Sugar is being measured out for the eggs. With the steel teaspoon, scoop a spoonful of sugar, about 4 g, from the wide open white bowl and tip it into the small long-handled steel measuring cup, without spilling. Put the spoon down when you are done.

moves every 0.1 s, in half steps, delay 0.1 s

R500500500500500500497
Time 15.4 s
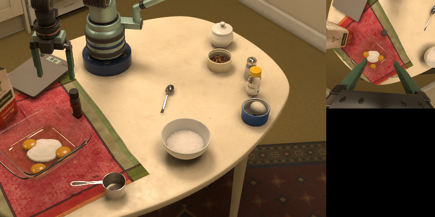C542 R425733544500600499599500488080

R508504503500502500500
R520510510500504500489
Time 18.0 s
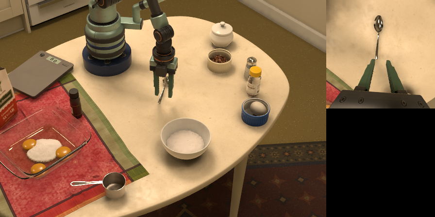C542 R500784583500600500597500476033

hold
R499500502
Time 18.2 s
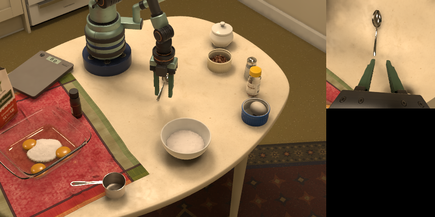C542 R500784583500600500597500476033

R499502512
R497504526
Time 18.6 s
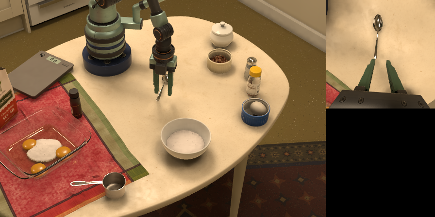C542 R499785588500600500597500476033

R494530541
R496542522
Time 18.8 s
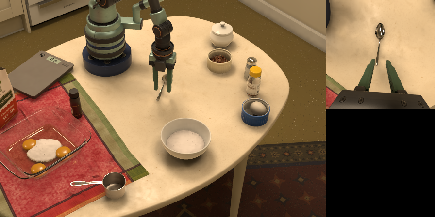C542 R499787593500600500597500477033

R498536509
R500522503
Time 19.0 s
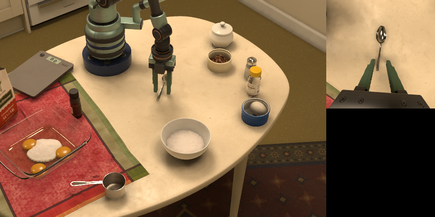C542 R498792594500600500597500477033

hold
hold
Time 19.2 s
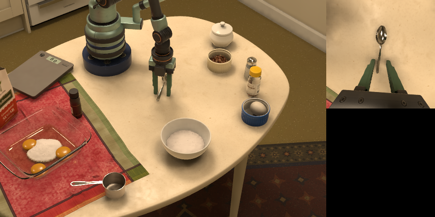C542 R499793595500600500597500477033

R500500500500500500467
hold
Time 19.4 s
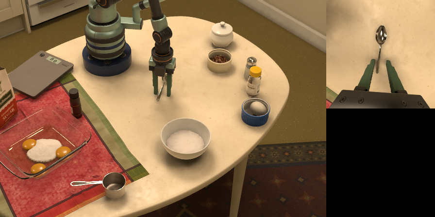C542 R499793595500600500597500477033

hold
hold
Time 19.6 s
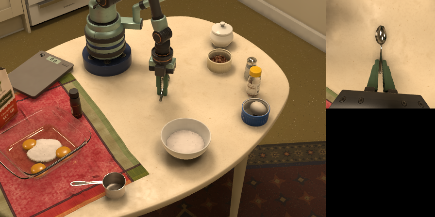C542 R499793595500600500597500477006

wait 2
R501486496
R501468493
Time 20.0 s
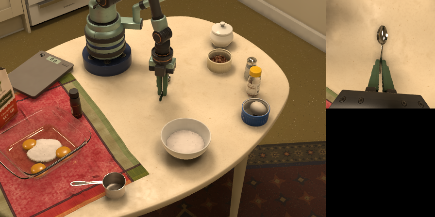C542 R499793595500600500597500477006

R503446490498498499500
R504426485
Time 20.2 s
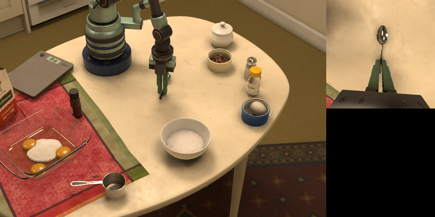C542 R499789594500600500597500477006

R508418471497496498500
R513422454495492496500
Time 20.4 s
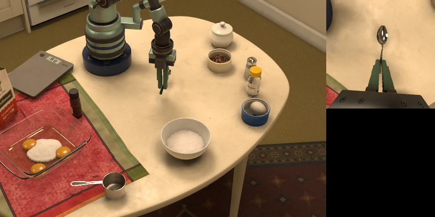C542 R499780591501600499598499478006

R518436435494486495500
R523452419491482493500
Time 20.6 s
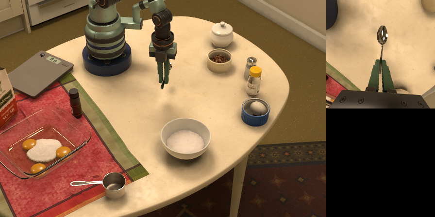C542 R501771586503600497598497482006

R527466407488478493500
R529476398487476495500
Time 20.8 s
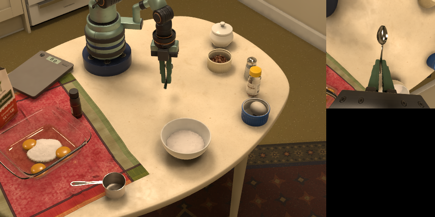C542 R504767576506600493599494490006

R533482393485472493500
R534486392484470495500
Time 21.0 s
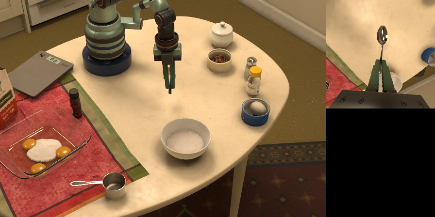C542 R507764565508599490600492500006

R535490390481466495500
R536492389480464497500
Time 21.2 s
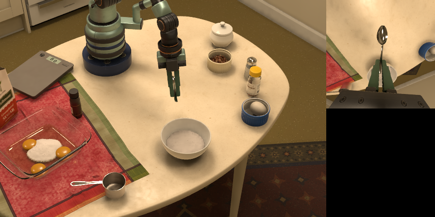C542 R510763556510598486599491509006

R536496389478464498500
R537504394480466500500
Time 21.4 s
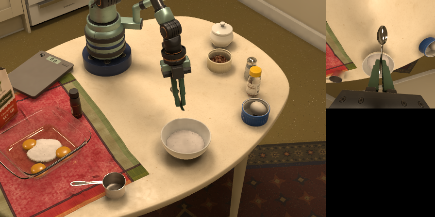C542 R514762544513597481597491523006

R532510403479466501500
R528514415480470502500
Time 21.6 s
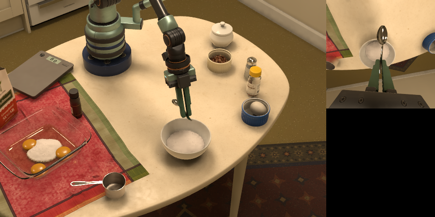C542 R518763530516595474592495539006

R522512439486478502500
R514508463492486501500
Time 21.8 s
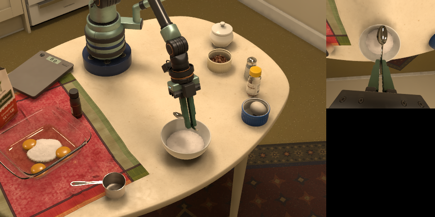C542 R521764522518594470587498549006

R506504482494494501500
hold
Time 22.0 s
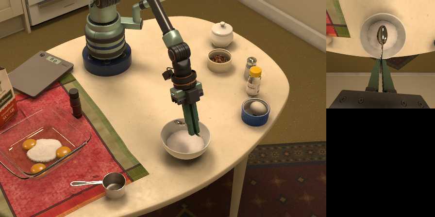C542 R522765519519593469585500552006

hold
hold
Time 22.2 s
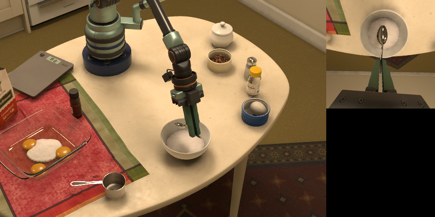C542 R522765518519593468585500552006

R492500514503500502500
R481500531509500505500
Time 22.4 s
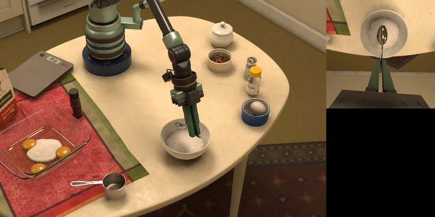C542 R522765519519593468585500552006

R465498554517500511500
R452496577522500514500
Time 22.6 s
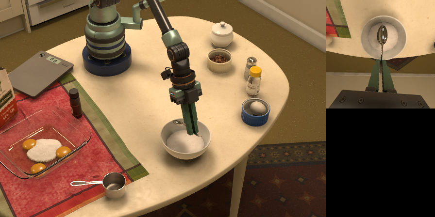C542 R519765523517595472585500552006

R445498589525500514500
R443500592525500514500
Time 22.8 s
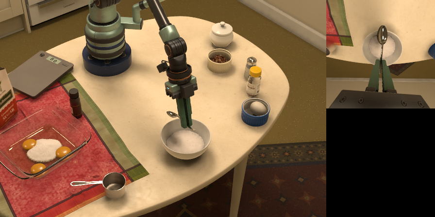C542 R514764532512597480585500552006

R442500594522500514500
R440504596519500512500
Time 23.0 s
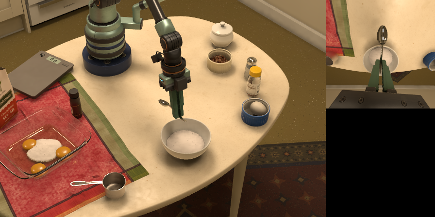C542 R508764542507599489585500552006

R443518592515500510500
R450536580512500507500
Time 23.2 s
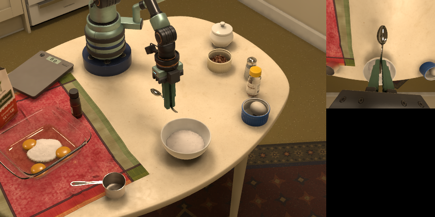C542 R501765553503600495585500552006

R464558556509500505500
R481576531505500504500
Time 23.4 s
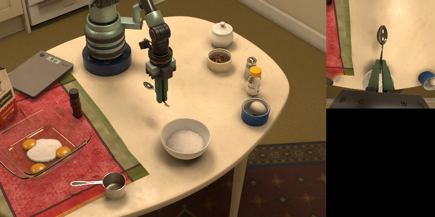C542 R496770561501600498585500552006

R492580514
R496572505
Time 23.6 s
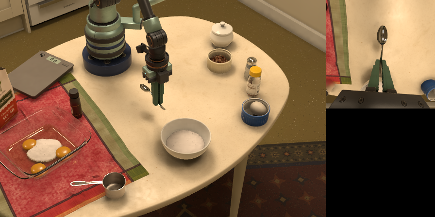C542 R495777563500600500585500552006

R499560502500500500500
R500548500
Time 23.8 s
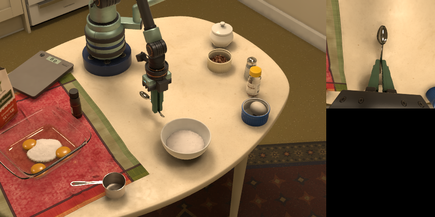C542 R495787564500600500585500552006

R501530498
R500516500500500500520
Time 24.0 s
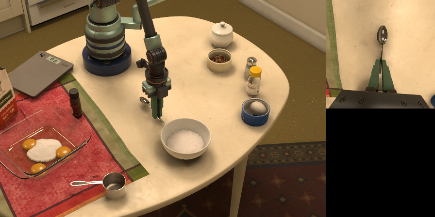C542 R495792564500600500585500552006

hold
hold
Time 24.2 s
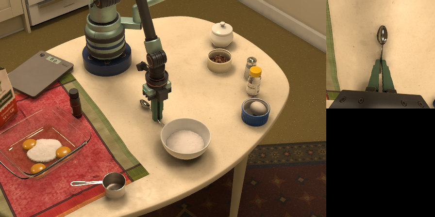C542 R495793563500600500585500552006

hold
R499500502
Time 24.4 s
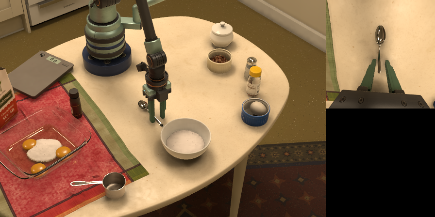C542 R495793563500600500585500552026

R494500511
R489500517
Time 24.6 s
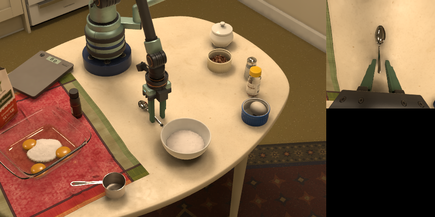C542 R495793564500600500585500552026

R492500514
hold
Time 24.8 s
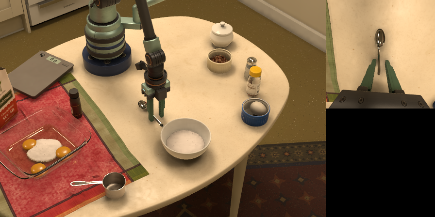C542 R493793566500600500585500552026

hold
hold
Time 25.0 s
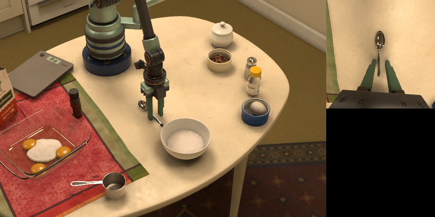C542 R493793566500600500585500552026

R497500500500496500500
R494502498500494500493
R496500499500496500500
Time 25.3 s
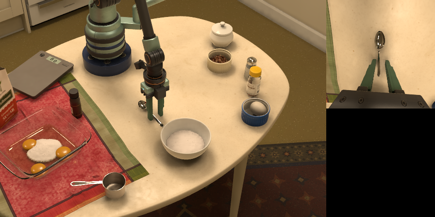C542 R493793566500600500584500554026

R498500499500498500500
R500500500
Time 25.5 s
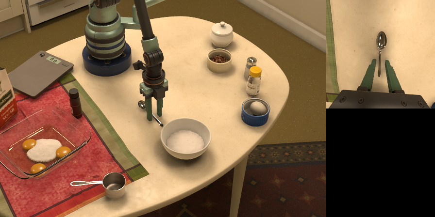C542 R492793566500600500584500555019

hold
R500500500500500500481
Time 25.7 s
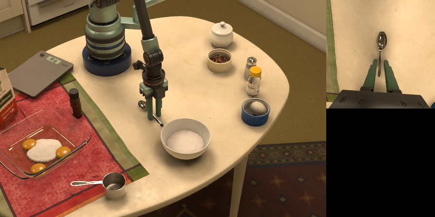C542 R492793566500600500583500555019

hold
hold
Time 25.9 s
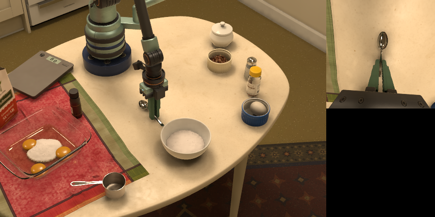C542 R492793566500600500583500555006

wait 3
R501486498
R502468497
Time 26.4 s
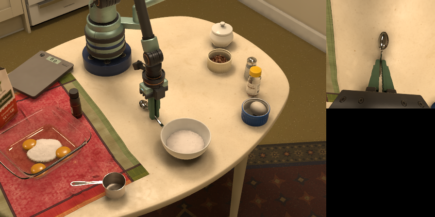C542 R492793566500600500583500555006

R505442494498498499500
R507420491
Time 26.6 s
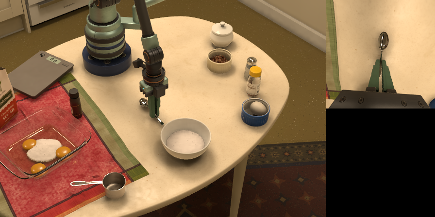C542 R493788565500600500583500555006

R516412480497498498500
R526416467494496495500
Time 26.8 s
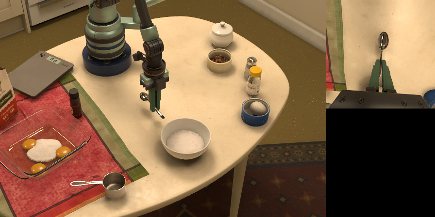C542 R494779564501600499583500556006

R541430448489492494500
R553448432486490492500
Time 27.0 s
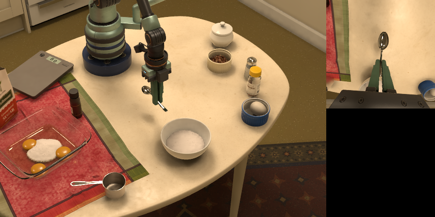C542 R497770560503600496582500558006

R561466418483488489500
R566480412480488490500
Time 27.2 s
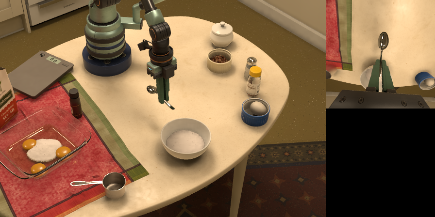C542 R503764551506599490579501561006

R567490411479488488500
R567496411479490488500
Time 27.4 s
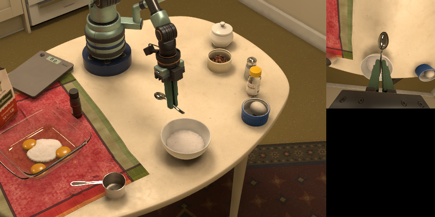C542 R511763542510598484576503564006

R565504416479490488500
R559510424482490491500
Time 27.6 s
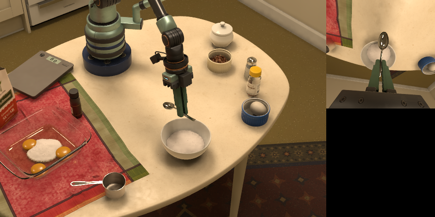C542 R516762534514597478575504566006

R543510445485494493500
R526508467491496495500
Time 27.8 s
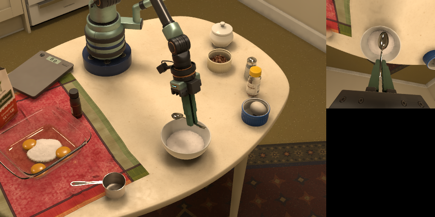C542 R524764524518594472572507569006

R512504484
R504502495498500499500
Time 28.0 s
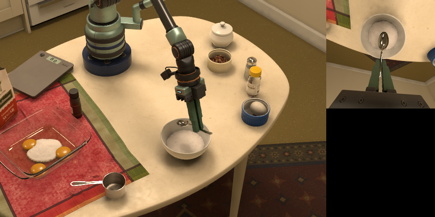C542 R526764521520593469571508570006

hold
hold
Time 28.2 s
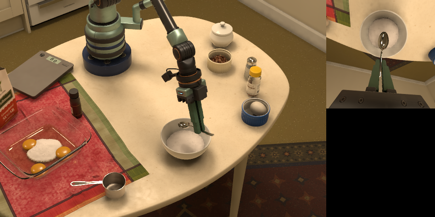C542 R526764521520593469571508570006

R502500497495500496500
R507498495488498493500
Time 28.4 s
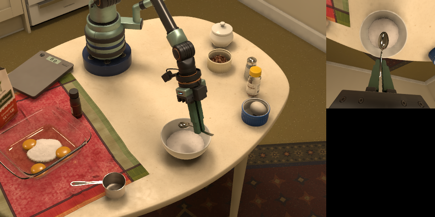C542 R526764521521593468571508570006

R513496490478498486500
R518498486469498481500
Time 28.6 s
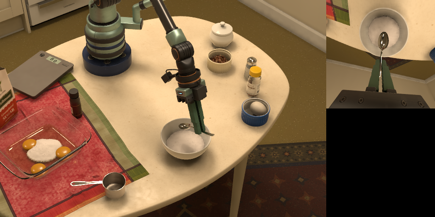C542 R527764521523591465571509570006

R518504486466498479500
R514512488466498479500
